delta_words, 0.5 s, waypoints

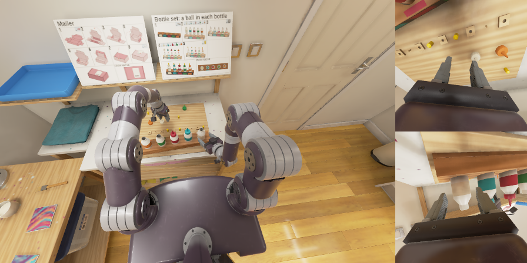R 45 701 409, -46 43 77, -86 0 -51, 67. L -222 698 559, 5 99 13, -94 0 35, 45. Base. Camera 806, 0 84 54, 100 0 0

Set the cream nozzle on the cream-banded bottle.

R left 1 away 1 tipaway 0 L left 42 down 30 away 33 tipaway 2 ccw 27 B500500500
